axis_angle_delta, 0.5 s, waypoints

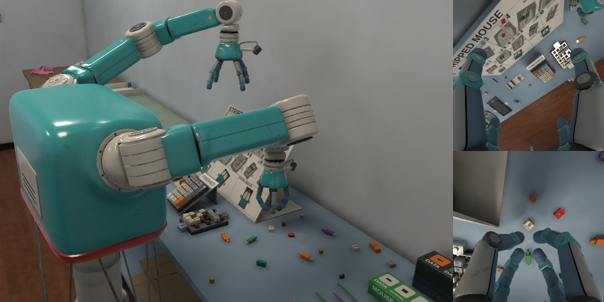R 498 -124 81, 0 -1 -100, -59 -80 0, 21, tips 0 -17 123, 18 0 123, 0 18 123, -17 0 123. L 513 127 406, 0 0 -100, 0 -100 0, 126, tips 0 73 123, 73 0 123, 0 -73 123, -73 0 123. Base. Camera -262 -961 702, 54 76 -37, 82 -57 1

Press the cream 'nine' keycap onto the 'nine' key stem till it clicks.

right position: 0.0 -0.1 -4.8; rotation: -0.45 -0.69 -0.57 0.1; gripper: 0.5; thumb: 0.0 0.8 0.0; index: -0.8 0.0 0.0; middle: 0.0 -0.9 0.0; ring: 0.9 0.0 0.0
left position: 0.0 0.0 0.0
base: 0.0 0.0 0.0
